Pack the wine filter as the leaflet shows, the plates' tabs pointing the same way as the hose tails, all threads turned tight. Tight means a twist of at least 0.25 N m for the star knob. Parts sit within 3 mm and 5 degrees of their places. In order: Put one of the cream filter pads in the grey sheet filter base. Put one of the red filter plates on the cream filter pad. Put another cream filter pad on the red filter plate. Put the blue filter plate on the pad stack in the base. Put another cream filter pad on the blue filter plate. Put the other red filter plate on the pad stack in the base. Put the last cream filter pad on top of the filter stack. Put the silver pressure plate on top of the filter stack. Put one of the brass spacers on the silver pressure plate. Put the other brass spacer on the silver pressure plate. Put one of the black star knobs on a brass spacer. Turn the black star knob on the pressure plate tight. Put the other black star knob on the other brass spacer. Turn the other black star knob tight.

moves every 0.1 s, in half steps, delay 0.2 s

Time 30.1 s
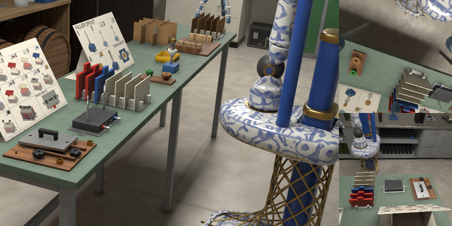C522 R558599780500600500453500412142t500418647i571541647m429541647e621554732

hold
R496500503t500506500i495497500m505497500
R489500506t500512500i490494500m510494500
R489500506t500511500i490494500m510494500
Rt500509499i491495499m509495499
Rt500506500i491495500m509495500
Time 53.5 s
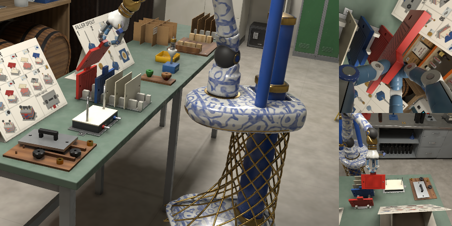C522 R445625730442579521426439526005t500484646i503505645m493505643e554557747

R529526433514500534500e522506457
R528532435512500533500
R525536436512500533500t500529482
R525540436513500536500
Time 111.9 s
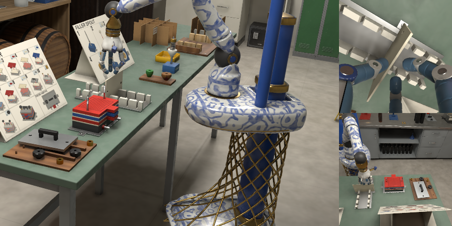C522 R450660748499600499406500534024t500480647i517510646m483510646e527569749

R500530500
R500526500
R500522500501500498500
R500512500
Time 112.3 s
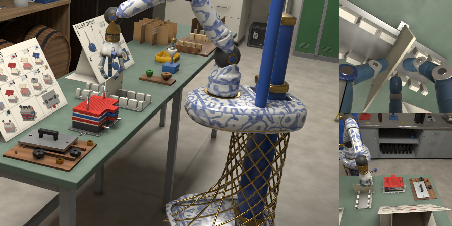C522 R450666748499600499406500533024t500480647i517510646m483510646e524570748

hold
hold
Rt500503500i498499500m502499500
Rt500505500i496498500m504498500
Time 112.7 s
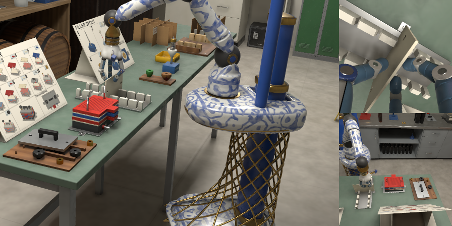C522 R450668748500600500406500533024t500480647i517510646m483510646e524571748

Rt500505500
Rt500505500i496497500m504497500
Rt500505500i496497500m504497500
Rt500505500i496497500m504497500
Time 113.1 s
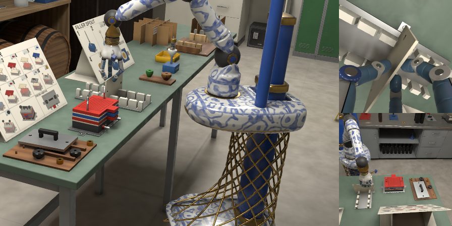C522 R450668748500600500406500533014t500486647i513508646m487508646e524571748

Rt500505500i496497500m504498500
Rt500500499i495497500m500499500
Rt500499499i495497499
Ri494496499m499500499
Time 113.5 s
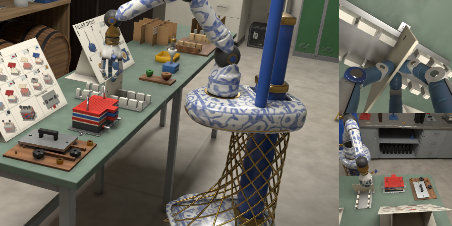C522 R450668748500600500406500533007t500489647i510506647m490507647e524571748

Rt500506498i496497497m506497497
Rt500513494i491494493m513493493
Rt500517491i486490488m518490489
Rt500516491i485488488m515489490
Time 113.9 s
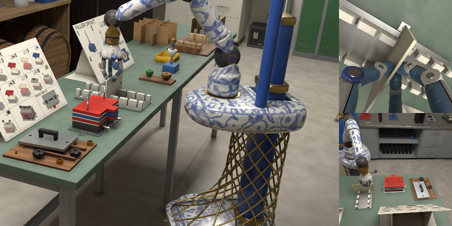C522 R450668748500600500406500533002t500489646i506505646m493505645e524571748

R500498500
R500486500t500515492m515490489
R500472500i486488489
R500456500i484489488
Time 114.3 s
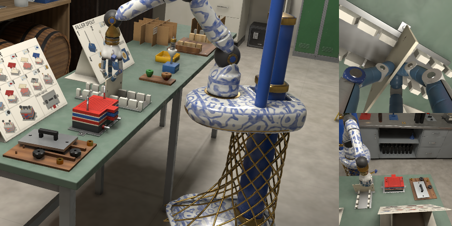C522 R450667748500600500406500533000t500490646i506505646m494505645e524570748

R500442500
R499424497501500503500
R499414490501500505500
R503432469506500518500
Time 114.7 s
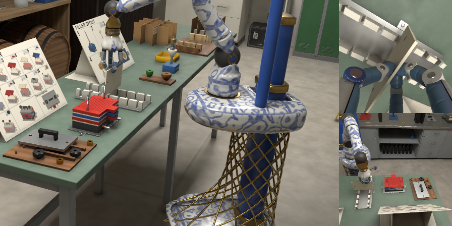C522 R450654748499600500406499533000t500490646i506505646m494505645e529567749

R503460448511500528500
R505484438512500533500
R505498438512500533500
R505504438512500533500
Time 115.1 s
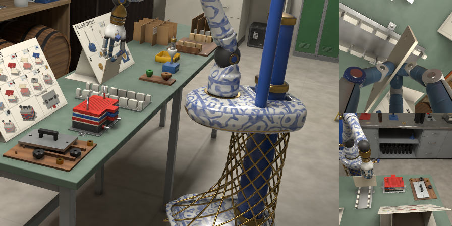C522 R450644738480598506408479533000t500490646i506505646m494505645e540562747

R506506436512500533500
R506506436511500535500
R505504438511500535500
R505506438511500535500
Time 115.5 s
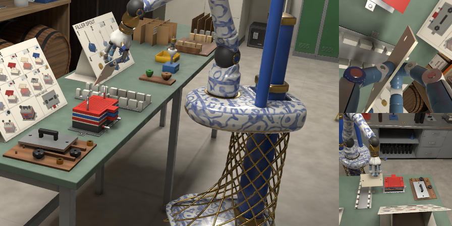C522 R451645724456588515417453530000t500490646i506505646m494505645e549560743

R505508435513500536500
R505508435514500534500e525518433
R504510439512500533500e525524424
R504510439511500535500
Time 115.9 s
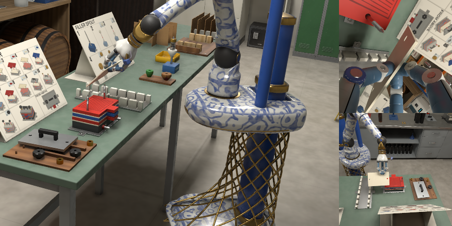C522 R451646711434572523433430525000t500490646i505505646m494505645e554562732

R504510439513500536500
R503510438513500536500
R503510438513502536500
R503510438511502535500
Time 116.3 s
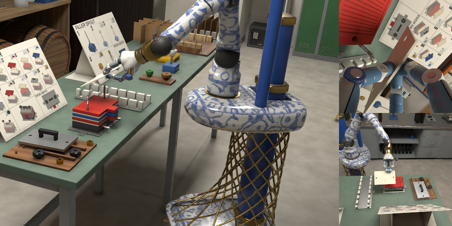C522 R452648697418550529454413518000t500490646i505505646m494505645e560570714

R503512438511500535500
R501514444512500533500
R501516452512500531500
R503522469506500520500
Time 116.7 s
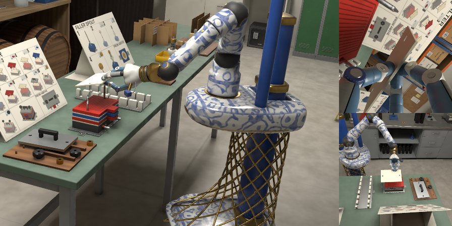C522 R452650683409524533478403510000t500490646i506505646m494505645e566587696

R501524487502498508500
R499516497
R500504500502500501500
hold
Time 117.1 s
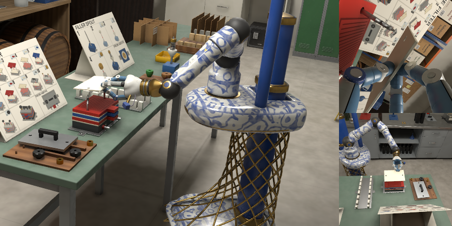C522 R452654679407515533487401507000t500490646i506505646m494505645e567595690

hold
R499502502499500497500
R497504501
R498506499498500496500
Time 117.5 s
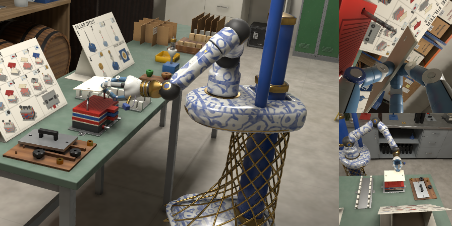C522 R452654679407515533487401507000t500490646i505505646m494505645e567596690

R498508499497500493500
R497508501497502493500
R497510501499502495500
R497512501500500496500
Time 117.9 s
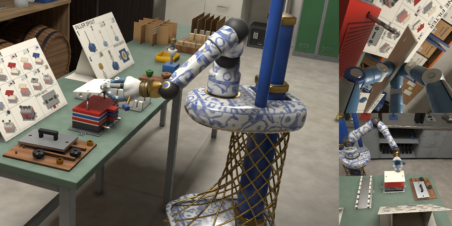C522 R452656679408519534483402509000t500490646i505505646m494505645e566595691

R499516502
R500522500
R500526500
R500524500
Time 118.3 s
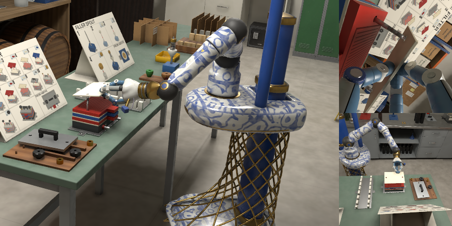C522 R451660679408521534481402508000t500490646i505505646m494505645e565597690

R500520500
R500510500
hold
hold
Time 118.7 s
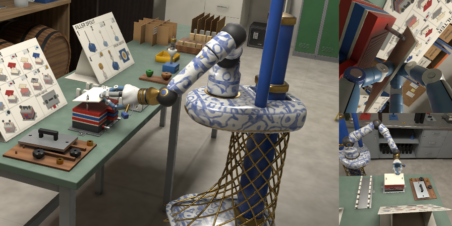C522 R451664679408521534481402508000t500490646i506505646m494505645e564600688

R501502503
R501508503497500501500
R501516503
R502522501500500500500
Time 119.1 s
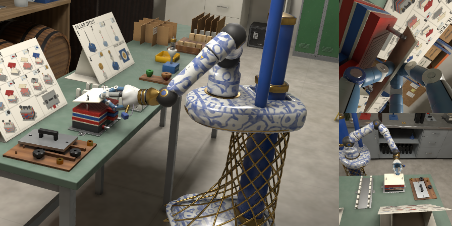C522 R451665679408521534481402509000t500490646i506505646m494505645e564600688

R500522500
R500516500
R500510500
hold
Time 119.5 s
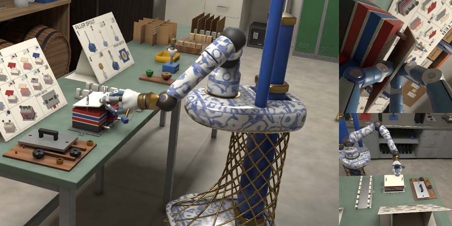C522 R452669679408521534481402509000t500490646i506505646m494505645e564603686

hold
hold
Rt500508496i492494494m508495495
R503498499t500499500i499500500m501500500
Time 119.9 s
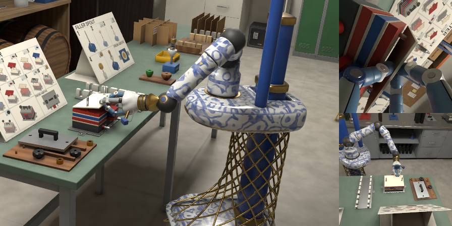C522 R452670679408521534481402509000t500490646i506505646m494505645e564604686

R505498499i501500500m499500500
R508500498t500499500i501501500m499501500
R516500493t500499499i502501499m498501499
R524496491t500498499i502501499m498501499
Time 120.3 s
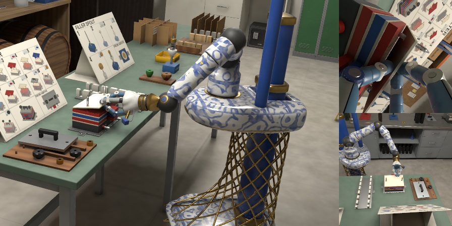C522 R453670679408521534481402509005t500488647i507506646m493506645e565603686

R530492490t500491500i510505500m492504501
R529486492501500498500t500487501i514507501m487506502
R526464495500500496500m488505502
R524440498498498492500t500495500i507503501
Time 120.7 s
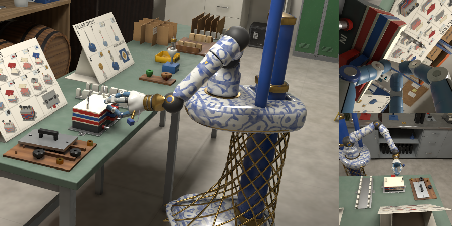C522 R459668677408521533481402509021t500479647i515510646m486510646e568601687

R523420500497496489500
R525410501498496487500m498501500
R530410504500494481500i501500500
R534418506500492477500
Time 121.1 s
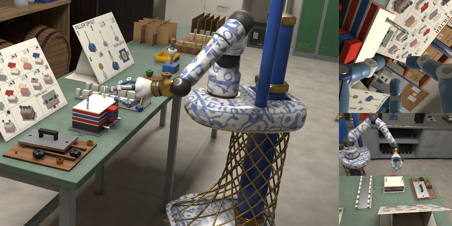C522 R464652676409529530472404510034t500474647i522513647m478513647e571584698

R534442509499492471500
R532466513498490468500
R531478514498490468500
R530484516498490466500
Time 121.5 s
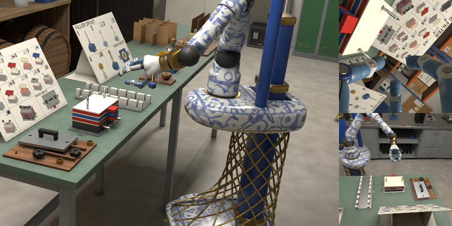C522 R472639678415548523452412507035t500474647i522513647m478513647e571567717

R531486514498490466500
R529486513498490466500
R529486513498490466500
R528486515498488466500
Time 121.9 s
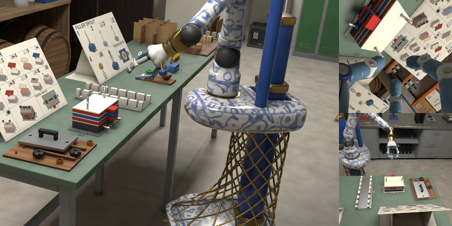C522 R480636681429568515431427503036t500474647i522513647m478513647e568560732

R530486516499488464500
R529486513499490464500
R529486513498490466500
R529486513498490466500
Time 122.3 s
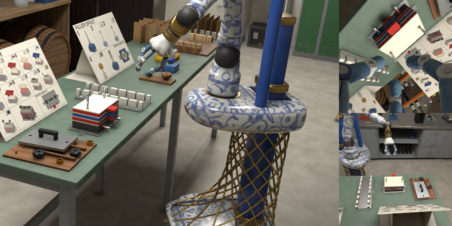C522 R487633684448585508415448497036t500474647i523513647m478513647e566556742

R528486515499490464500
R527488514499488464500
R529488513498488466500
R529488513498490466500
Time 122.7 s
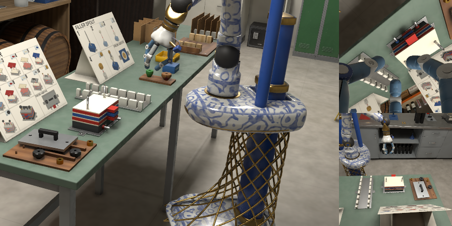C522 R494630687471596503405471489036t500474647i523513647m478513647e564555747

R528490512499490467500
R522490511499492471500
R515492509499494478500
R510496506499496486500
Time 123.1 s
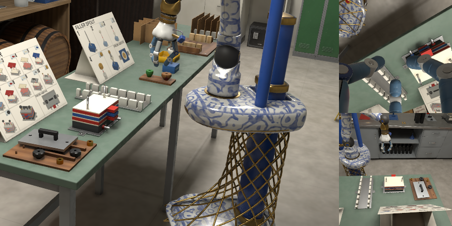C522 R501628690493600500402493481036t500474647i523513647m478513647e563556747

hold
hold
hold
B501503498
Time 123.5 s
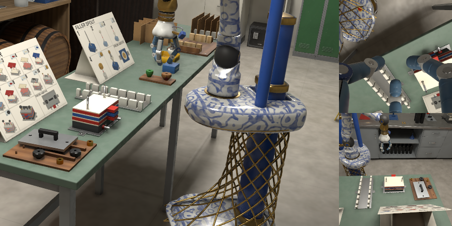C522 R503627691500600500402500479036t500474647i523513647m478513647e562556746

B503510493
B505517487
B506523482
B508529478
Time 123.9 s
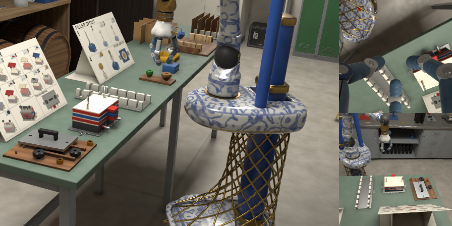C522 R501627688500600500402500481036t500474647i523513647m478513647e561556742

B510535474
B512540469
B514545465
B515549463
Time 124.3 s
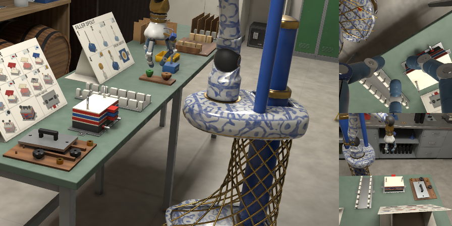C522 R494627680500600500401500489036t500474647i523513647m478513647e558556729

B515552461
B516554459
B517556457
B517556457
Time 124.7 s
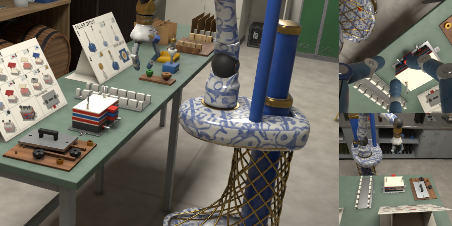C522 R481627668499600500400499501036t500474647i523513647m478513647e551556709

B517556457
B517555457
B516553459
R500500500 B515550462
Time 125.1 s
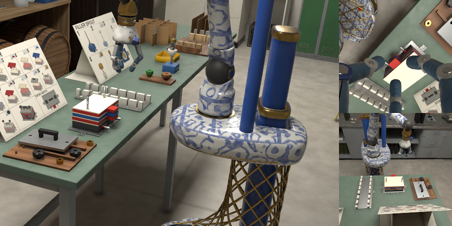C522 R466627657500600500401500515036t500474647i523513647m478513647e541556688

B514546464
B512542468
B511537472
B509532476
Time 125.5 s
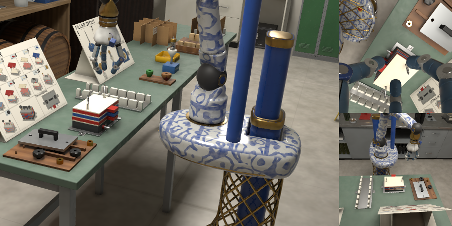C522 R452627649500600500403500526036t500474647i523513647m478513647e530556672

B507526480
B505520485
B504513491
B502505496
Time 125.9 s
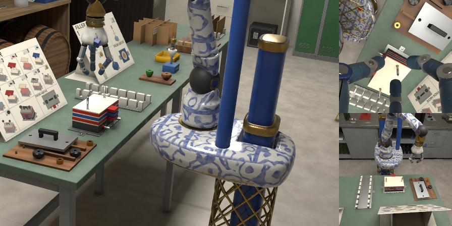C522 R445627646500600500405500532036t500474647i523513647m478513647e524556663

hold
hold
hold
hold
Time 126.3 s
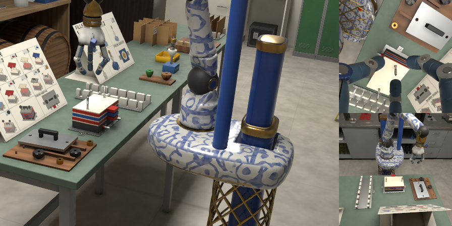C522 R444627646499600500405500533036t500474647i523513647m478513647e523556663

hold
hold
hold
hold
